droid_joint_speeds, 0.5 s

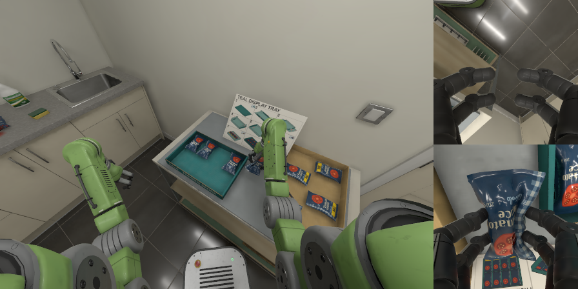R joints 10 -5 59 59 117 152 64, 514 -273 104, 0 1 -100, 74 68 1, 45, tips 18 -28 147, 18 32 148, -18 30 147, -18 -23 148. L joints 29 -14 71 62 105 165 -14, 435 394 135, 0 0 -100, 0 100 0, 24, tips 19 20 131, 18 -20 131, -18 -20 131, -18 19 130. Torso joints 763. Base. Camera 111 -7 756, 65 -6 -76, -9 -100 0

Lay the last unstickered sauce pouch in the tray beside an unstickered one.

[-0.12, 0.11, -0.09, -0.02, 0.01, -0.02, 0.10, 0.76, 0.000, 0.002, 0.000, 0.000, -0.003, -0.001, 0.000, -0.004, 0.000, 0.000, 0.004, 0.000, 0.00, 0.00, 0.00, 0.00, 0.00, 0.00, 0.00, 0.81, 0.000, 0.000, 0.000, 0.000, 0.000, 0.000, 0.000, 0.000, 0.000, 0.000, 0.000, 0.000, 0.000, 0.000, 0.000, 0.000]
